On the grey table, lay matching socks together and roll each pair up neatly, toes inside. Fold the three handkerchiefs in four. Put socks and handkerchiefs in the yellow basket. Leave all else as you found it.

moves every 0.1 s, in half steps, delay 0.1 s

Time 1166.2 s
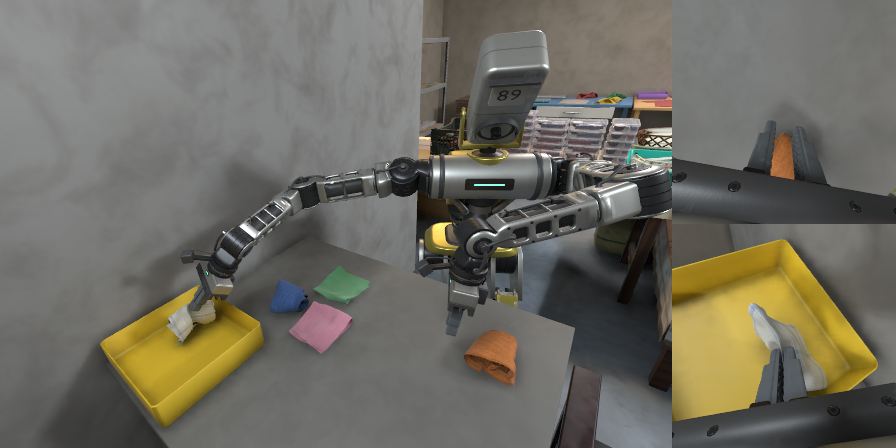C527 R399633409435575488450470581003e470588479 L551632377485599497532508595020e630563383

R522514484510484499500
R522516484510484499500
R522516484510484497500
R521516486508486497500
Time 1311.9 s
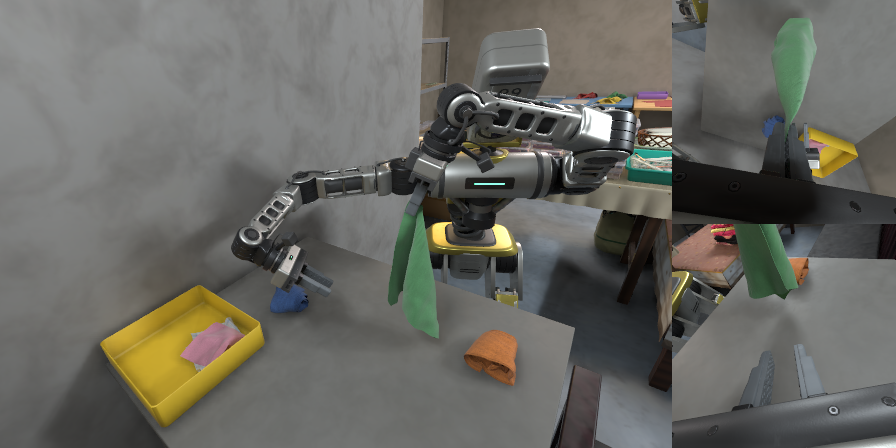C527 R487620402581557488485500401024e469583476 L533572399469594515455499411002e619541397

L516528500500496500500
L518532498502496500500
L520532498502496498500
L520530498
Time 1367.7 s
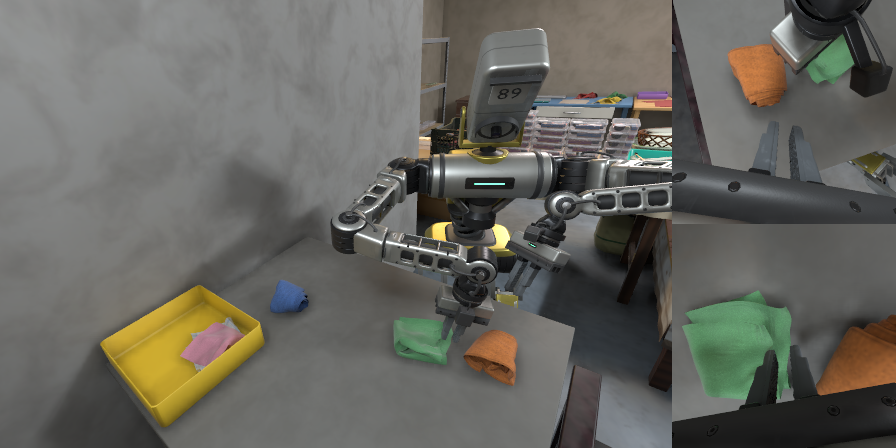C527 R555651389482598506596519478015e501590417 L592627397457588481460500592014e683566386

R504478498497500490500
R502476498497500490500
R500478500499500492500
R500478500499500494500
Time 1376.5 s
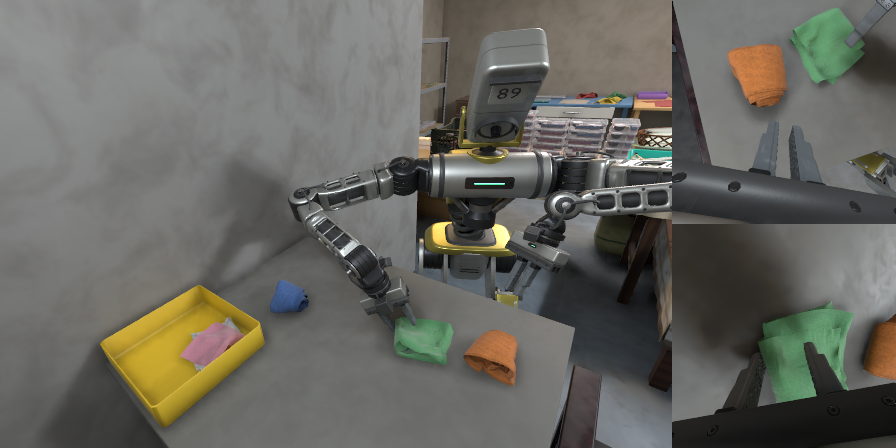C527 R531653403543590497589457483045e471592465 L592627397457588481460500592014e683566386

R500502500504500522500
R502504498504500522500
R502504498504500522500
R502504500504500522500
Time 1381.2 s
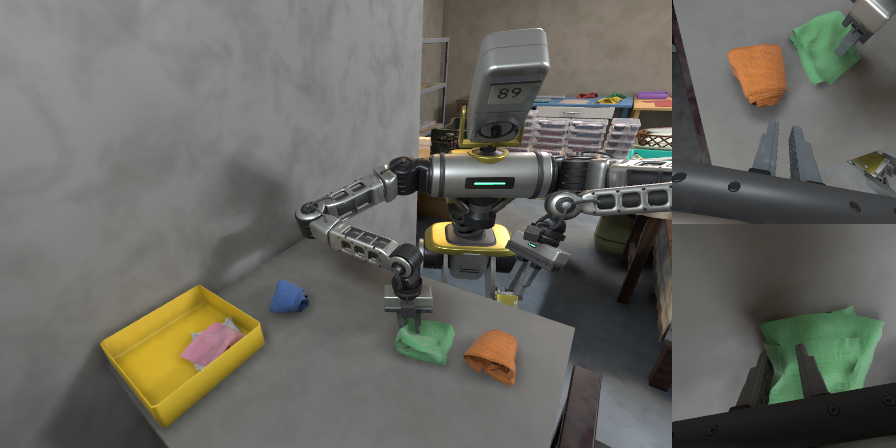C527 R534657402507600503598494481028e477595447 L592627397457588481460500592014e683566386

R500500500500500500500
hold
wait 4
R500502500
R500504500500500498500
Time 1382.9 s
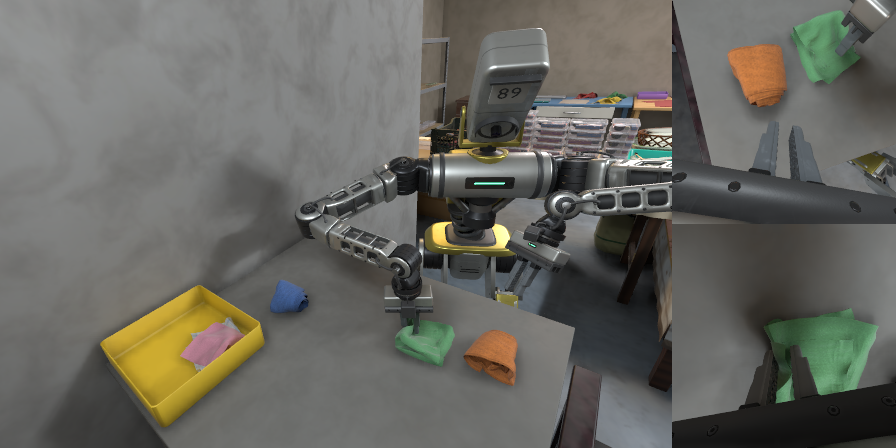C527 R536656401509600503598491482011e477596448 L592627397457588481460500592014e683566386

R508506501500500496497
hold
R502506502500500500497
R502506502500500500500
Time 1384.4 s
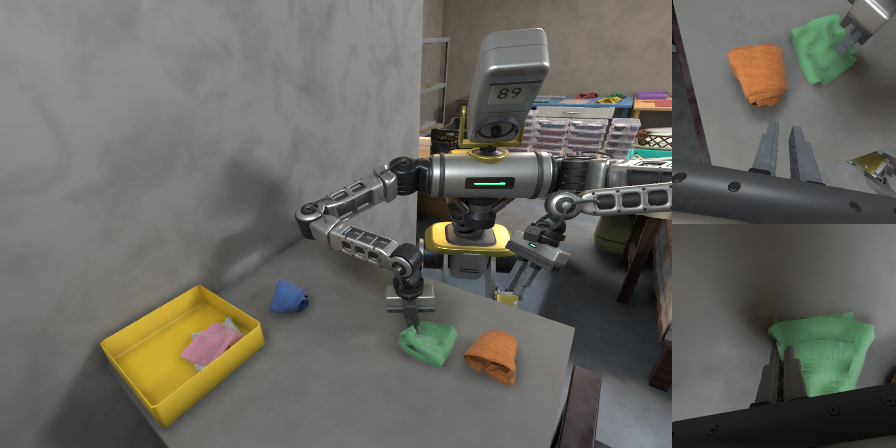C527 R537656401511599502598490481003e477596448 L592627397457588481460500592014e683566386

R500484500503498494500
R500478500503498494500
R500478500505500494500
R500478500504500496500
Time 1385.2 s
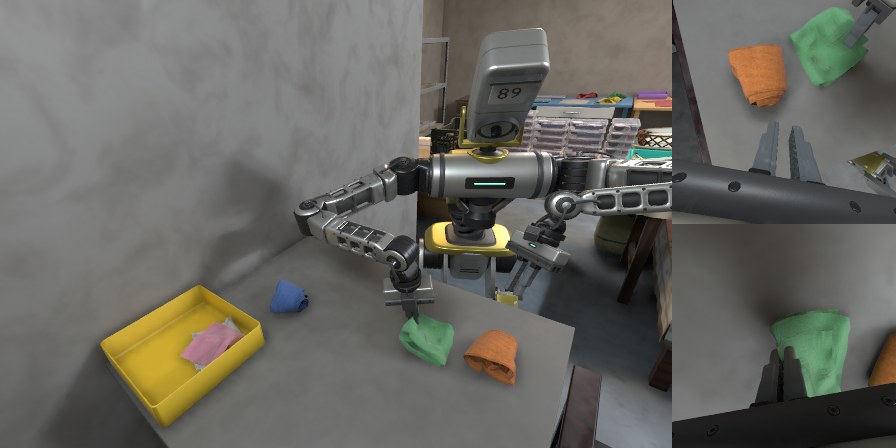C527 R537649401516598508597486482003e477593447 L592627397457588481460500592014e683565386

R498478500506500499500
R496478502508500499500
R494480501506500499500
R496486500504498500500
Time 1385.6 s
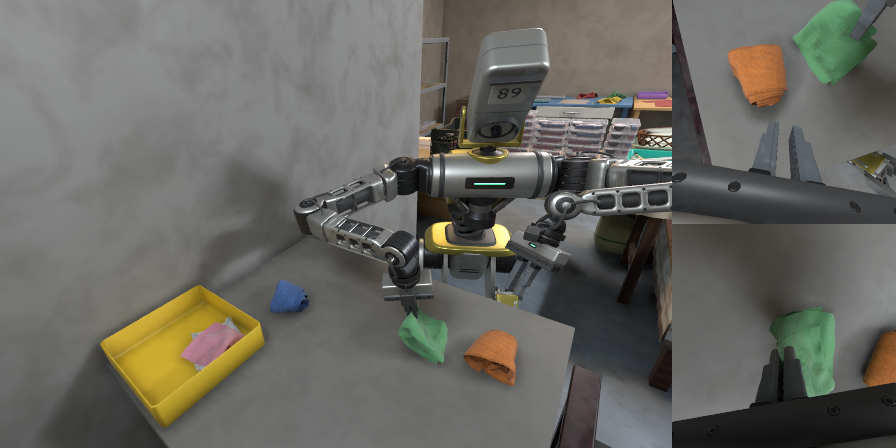C527 R536643401517598514597486482003e477592446 L592627397457588481460500592014e683565386

R498492500
R500496500502500500500
hold
hold
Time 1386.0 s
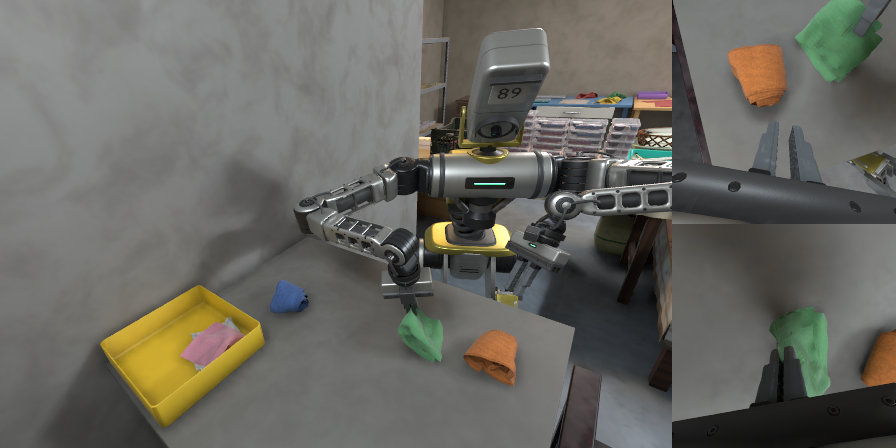C527 R536642402517597516597486482003e477591445 L592627397457588481460500592014e683565386

R498494500
R498488500504500500500
R498476500508502503500
R498468502510502503500
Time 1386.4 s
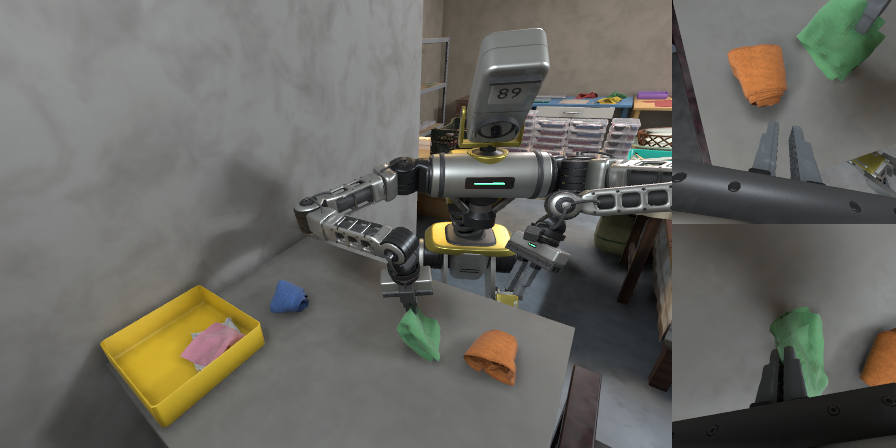C527 R535640401517597517597487482003e477591445 L592627397457588481460500592014e683565386

R498464502512502503500
R498462502512502503500
R496462500512502503500
R494462499512502503500
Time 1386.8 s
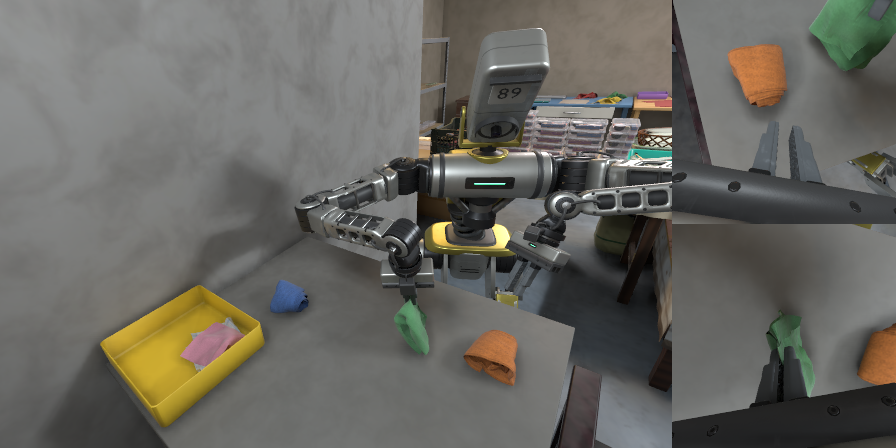C527 R535632402515596525597491479003e479588442 L592627397457588481460500592014e683566386

R494462501512506503500e505476486
R494462501510510503500e501468494
R492460501510512501500e500464496
R490460499512512501500e500464498 Le500498500
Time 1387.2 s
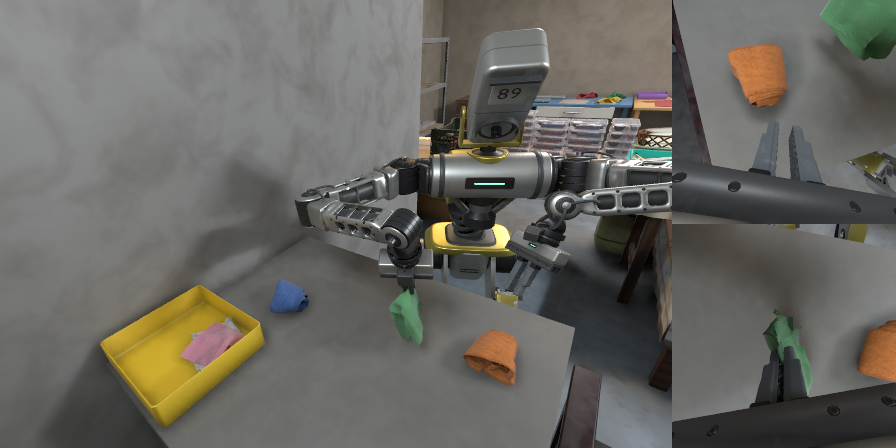C527 R533624402514594532596494473003e479584439 L592627397457588481460500592014e683566386

R488460499512514501500e502464498
R488464499510514503500e502470498
R488468499510514503500e500478502
R488474499510514501500e500482502
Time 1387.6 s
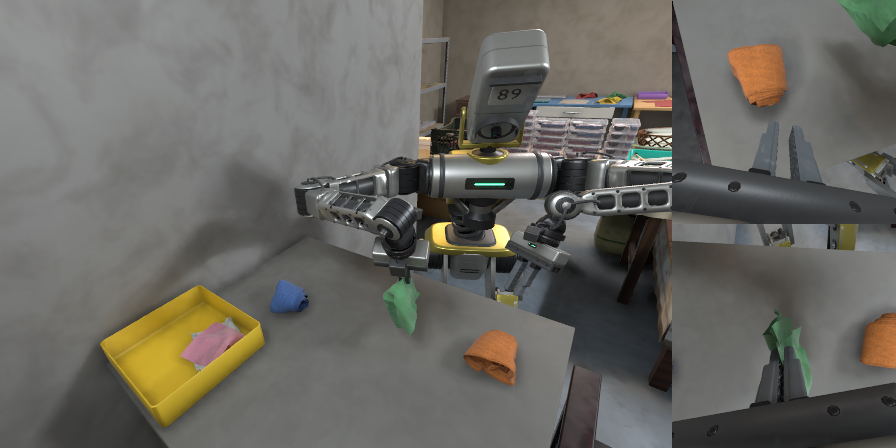C527 R531616402516591537593498465003e480576439 L592627397457588481460500592014e683565386

R486480499506518499500e495484512
R484484498504524498500e490488519
R484484496502526498500e490494519
R484486496502526498500e490498519
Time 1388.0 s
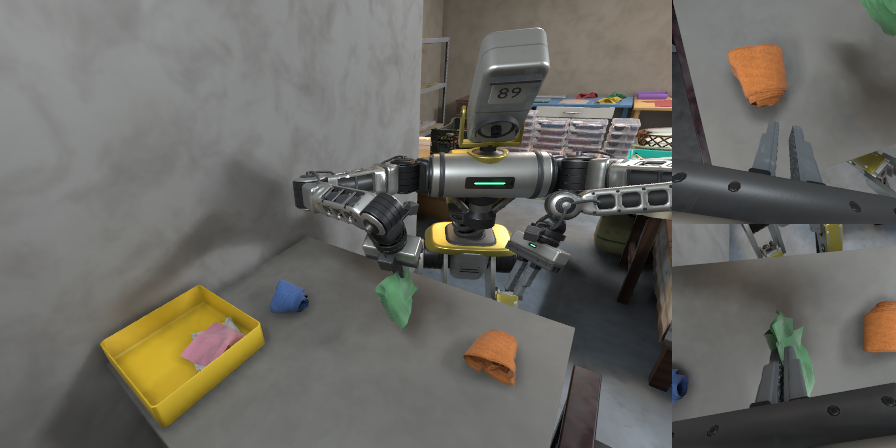C527 R528611401523589539586499450003e479573441 L592627397457588481460500592014e683565386

R482486496502524498500e490496521
R480486496502524498500
R480488494502526498500
R480490494502526498500
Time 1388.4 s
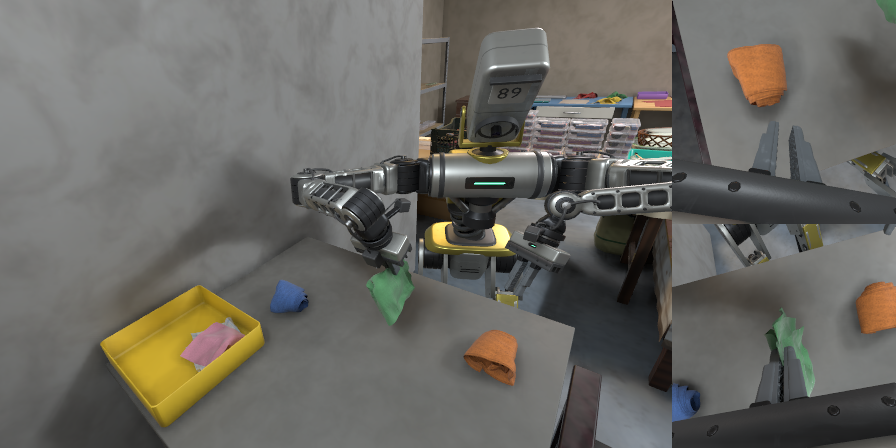C527 R524608400531588535576499435003e477572445 L592627397457588481460500592014e683565386

R478490494502524498500
R477492494502524498500
R477494494502526498500
R478496494502524498500
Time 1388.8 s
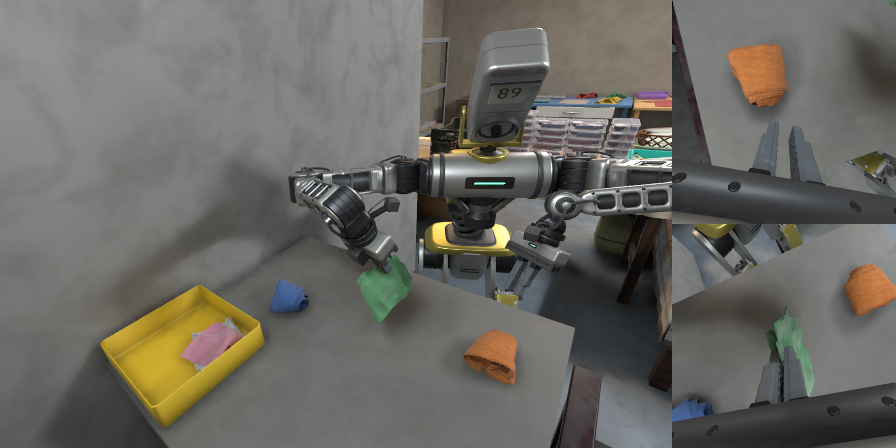C527 R520606399538587531564499423003e475572449 L592627397457588481460500592014e683565386

R484498496502518500500
R488500497502512500500
hold
hold
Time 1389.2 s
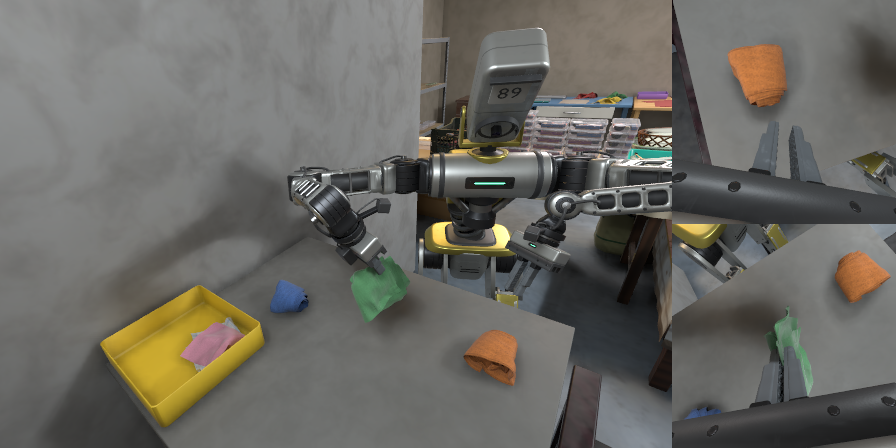C527 R516606398543587526552500415003e474573452 L592627397457588481460500592014e683565386

hold
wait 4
R494498497500504500500
R488498495500510500500
R477494492498520500500
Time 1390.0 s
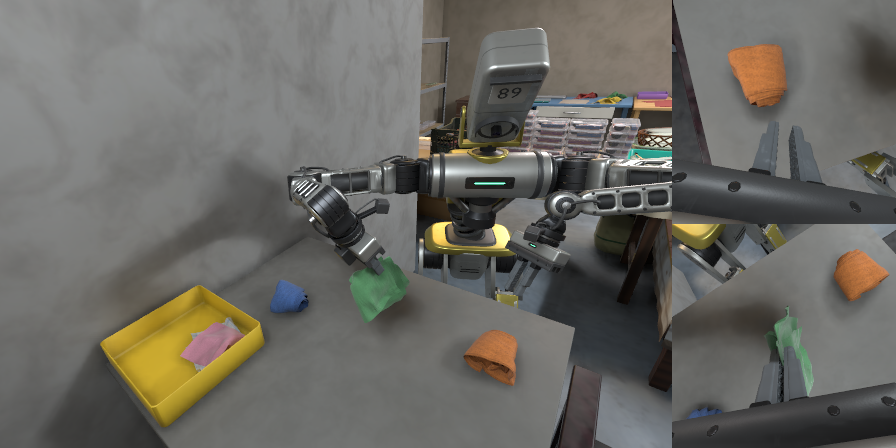C527 R515606398543587525551500414003e474573452 L592627397457588481460500592014e683565386

R467492489498528502500
R461490488500530502500
R461490488500530502500
R461490490500532502500
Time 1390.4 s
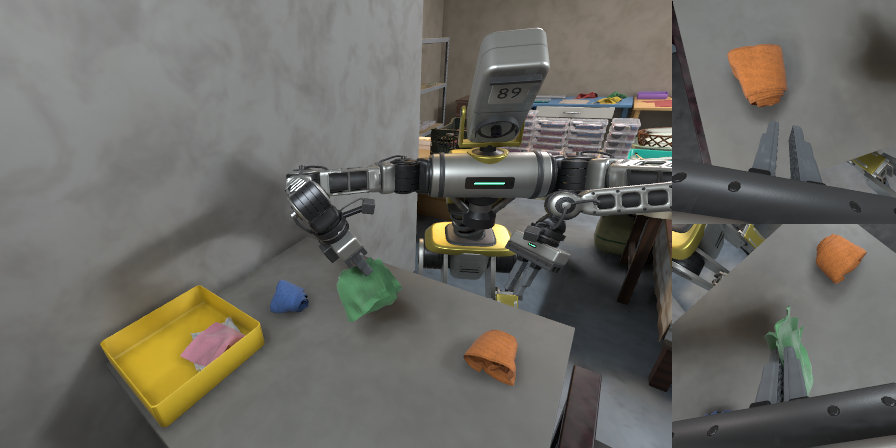C527 R508604396546587516533500406003e473573456 L592627397457588481460500592014e683565386

R461492490500532502500
R461492490500530502500
R461492490500530504500
R461494492500530504500e496494520
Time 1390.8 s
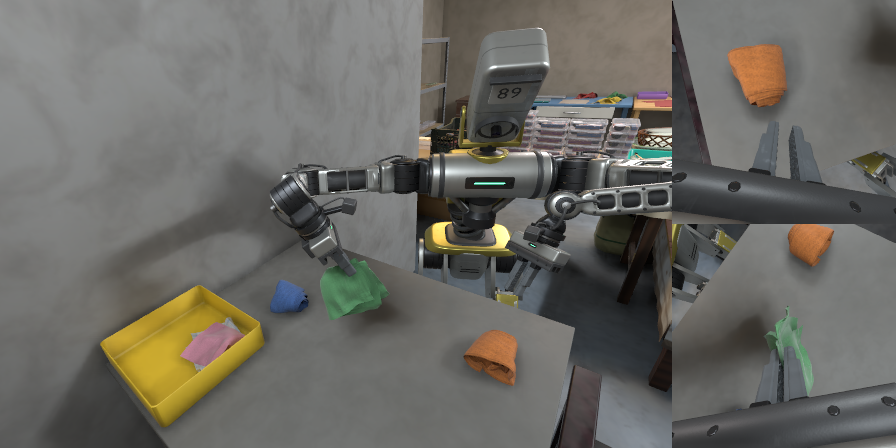C527 R500602393547588505510500401003e471573460 L592627397457588481460500592014e683565386

R458494494500532502500e496496520
R458494494500532502500e496500518
R458496494500530502500e498500522
R460496494500530502500
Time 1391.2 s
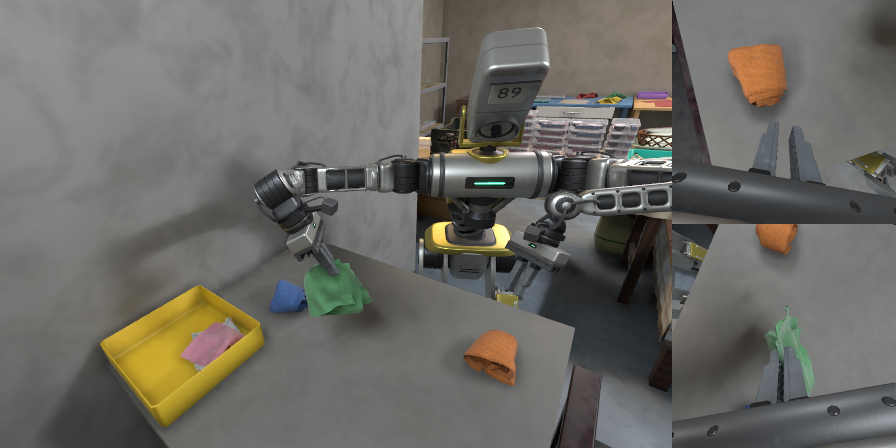C527 R492601392546589495490500401003e471573464 L592627397457588481460500592014e683565386

R458496496500532502500
R458496496500532502500
R458496498500530500500
R456496498500530500500
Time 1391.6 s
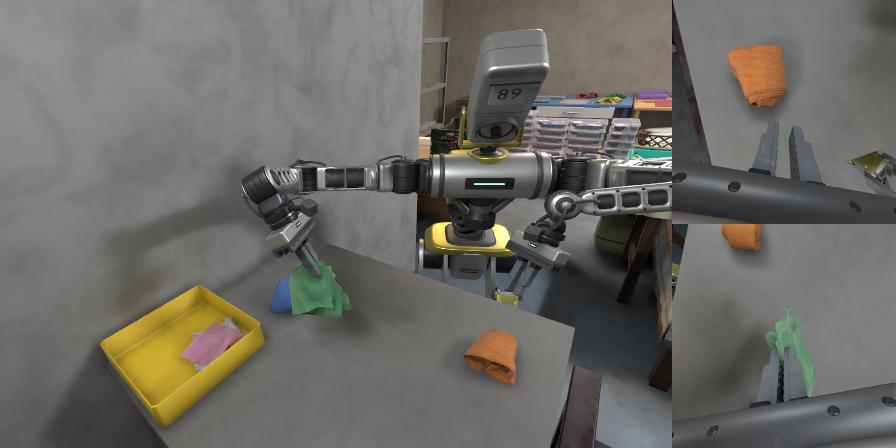C527 R482600391542589484464500407003e470573467 L592627397457588481460500592014e683565386

R456498500500530502500
R456498500500530502500
R454498499500532500500
R454498501500532500500
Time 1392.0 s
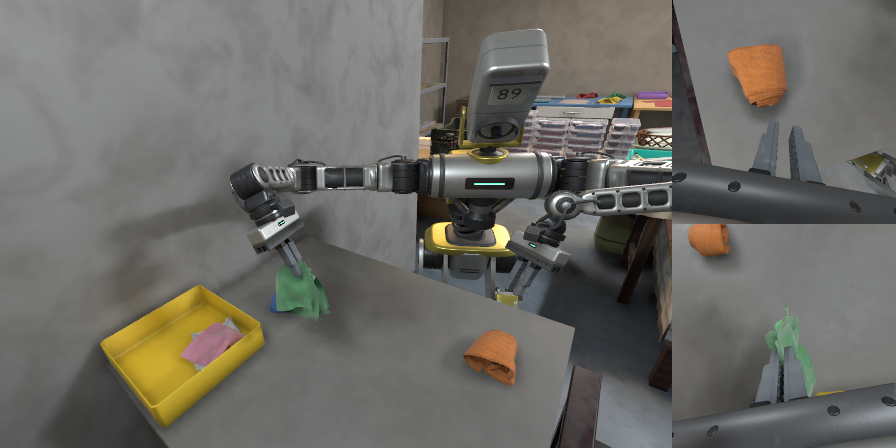C527 R472599391537589475444500417003e470573470 L592627397457588481460500592014e683565386

R453498503500530502500
R453496503500530502500
R454498501500532500500
R453498503500532500500
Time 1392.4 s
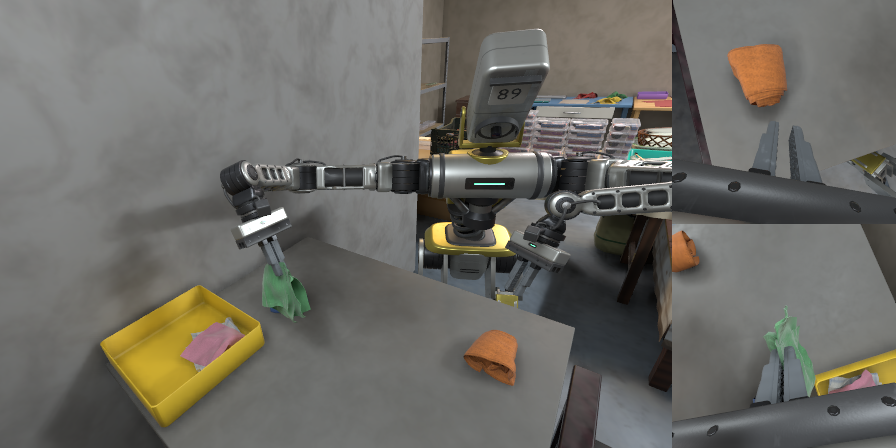C527 R464599391531590468429499430003e470574473 L592627397457588481460500592014e683565386

R455500504500528500500
R472498503500518500500
hold
R500500500
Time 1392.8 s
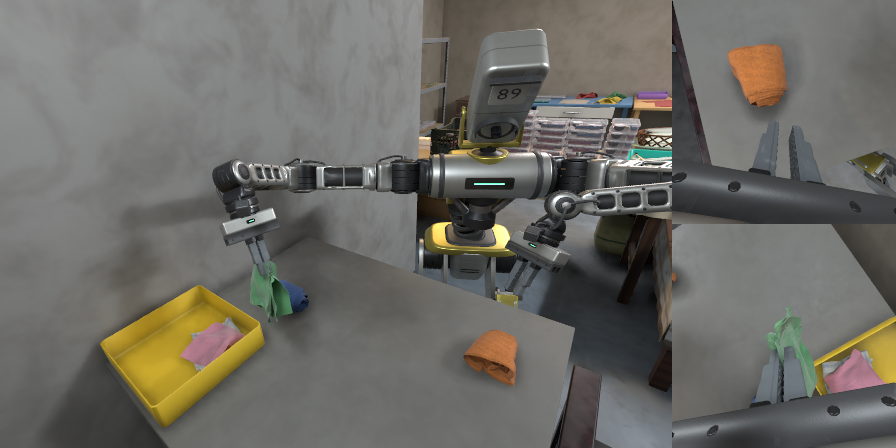C527 R455599392524589462416500445003e469574474 L592627397457588481460500592014e683565386

hold
hold
hold
hold
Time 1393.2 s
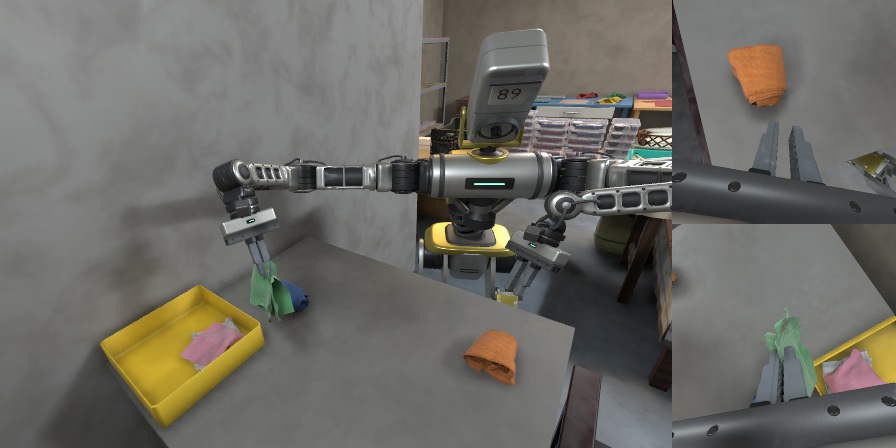C527 R455599392524590463416500445003e469574474 L592627397457588481460500592014e683565386

hold
hold
hold
hold
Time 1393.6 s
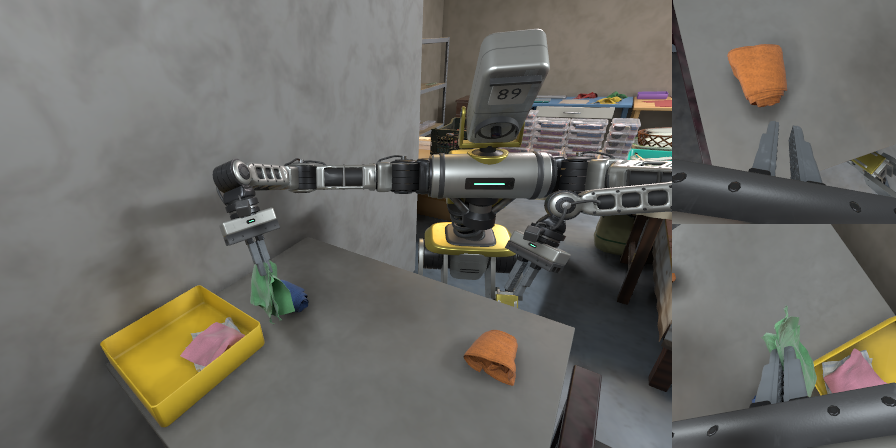C527 R455599392524590463416500445003e469574474 L592627397457588481460500592014e683565386

hold
hold
R480500502500512500500
R459498504502526500500
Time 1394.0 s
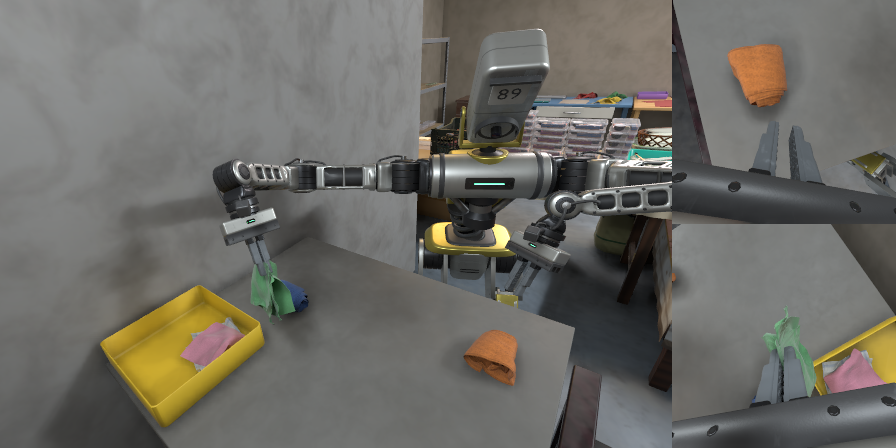C527 R455599392524590462416500446003e469574474 L592627397457588481460500592014e683565386

R451498505502532500500
R453498505500532502500
R453500505500530502500
R451500505500528502500
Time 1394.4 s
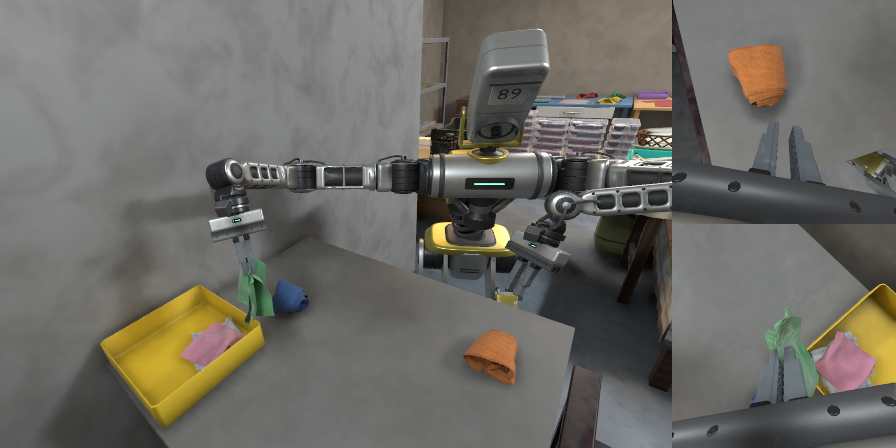C527 R444598393514590459406500467003e469574475 L592627397457588481460500592014e683565386

R451500505500528504500e502492504
R451502507500528504500
R451500507500526504500
R451502507500526504500
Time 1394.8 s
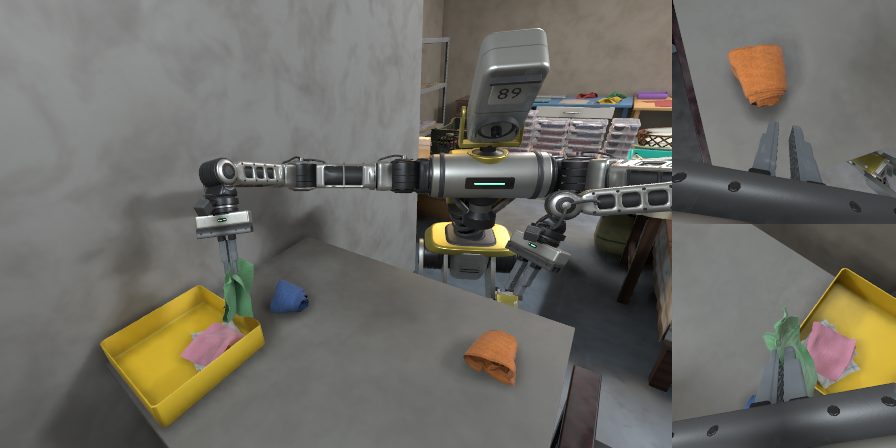C527 R435598394505590457401498484003e469573475 L592627397457588481460500592014e683565386

R449502507499528506500
R449502507499528506500
R451504507498526504500
R453504509498526504500
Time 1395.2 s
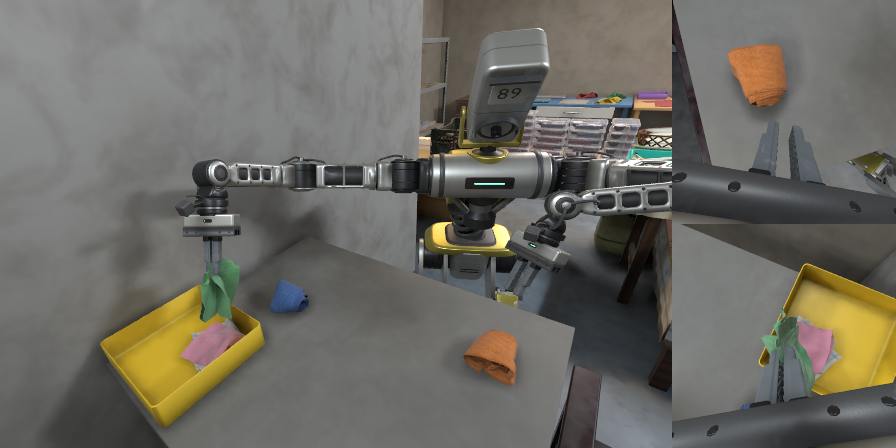C527 R423599396492590457400494506003e470573474 L592627397457588481460500592014e683565386

R453504511500526504500
R453502511500526504500
R455504512500524504500
R456506514499522506500
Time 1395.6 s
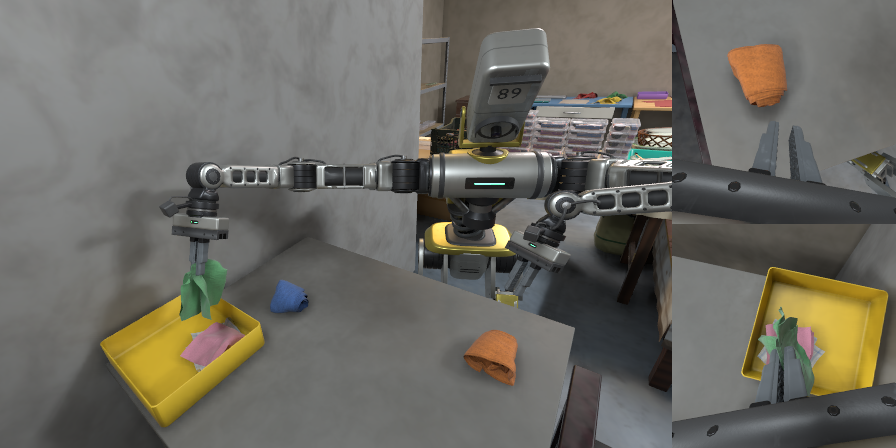C527 R414600398483589458403492523003e470572472 L592627397457588481460500592014e683565386

R456510514499518506500
R456514514502512504500
R458520514502510504500
R460524516500510504500
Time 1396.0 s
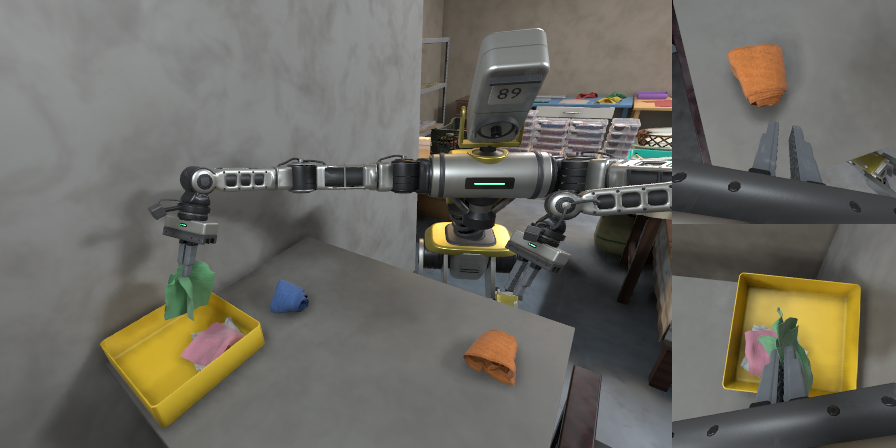C527 R404602401474588461407489536003e470572469 L592627397457588481460500592014e683565386

R460526516500510504500
R462526516500510504500
R473522511500508504500
R483514508
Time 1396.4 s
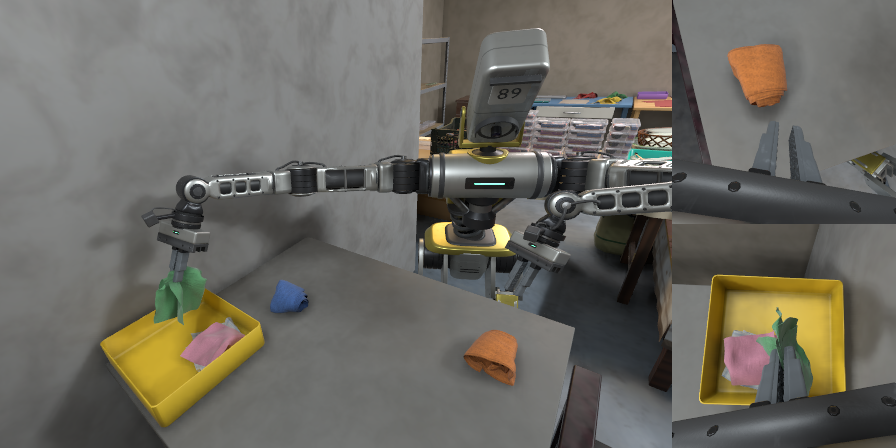C527 R395608405469588463411487543003e470573466 L592627397457588481460500592014e683565386

R492506503502502502500
hold
hold
hold
